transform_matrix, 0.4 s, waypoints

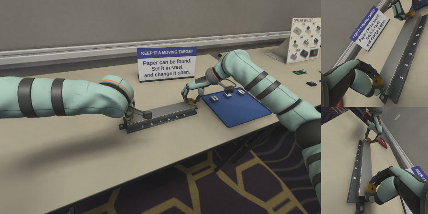R 616 -266 854, 0 0 -100, 43 90 0, 21, tips 13 21 105, 20 54 106, 5 55 105. L 574 -13 853, 4 4 -100, -98 21 -3, 21, tips 13 -22 105, 20 -55 105, 6 -55 105. Base. Head -14 27. Camera 244 -23 1221, 68 -21 -70, -23 -97 7
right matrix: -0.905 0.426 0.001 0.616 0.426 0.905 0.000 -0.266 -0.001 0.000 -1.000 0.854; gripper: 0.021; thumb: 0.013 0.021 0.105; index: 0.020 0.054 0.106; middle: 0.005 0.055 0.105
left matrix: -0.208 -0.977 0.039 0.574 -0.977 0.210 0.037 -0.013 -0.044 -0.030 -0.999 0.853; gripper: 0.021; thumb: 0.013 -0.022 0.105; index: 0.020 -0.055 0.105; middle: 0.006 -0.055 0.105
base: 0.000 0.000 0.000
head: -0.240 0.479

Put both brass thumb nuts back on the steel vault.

right matrix: -0.832 0.555 0.000 0.617 0.555 0.832 0.001 -0.267 0.000 0.001 -1.000 0.851; gripper: 0.005; thumb: 0.013 0.038 0.100; index: 0.019 0.045 0.103; middle: 0.005 0.048 0.102
left matrix: -0.351 -0.936 0.038 0.575 -0.935 0.352 0.042 -0.013 -0.053 -0.021 -0.998 0.850; gripper: 0.004; thumb: 0.014 -0.044 0.098; index: 0.019 -0.044 0.102; middle: 0.004 -0.044 0.101
base: 0.000 0.000 -0.001
head: -0.222 0.475
